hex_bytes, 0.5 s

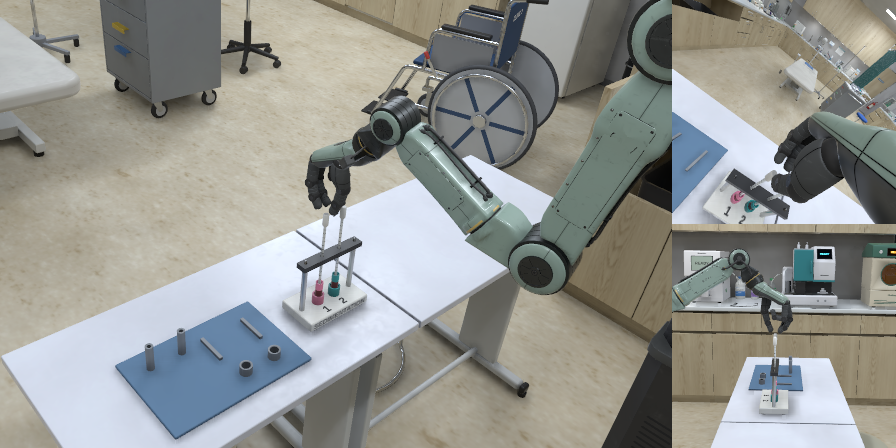R 52 729 1147, 0 100 0, -68 0 74, 15, tips 19 39 149, 31 73 150, 8 73 150, -14 48 80. Camera 1742, 5 56 83, 100 -9 0

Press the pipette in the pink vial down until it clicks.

8097F5850800800800FFF80386580180179680280079A802800800800
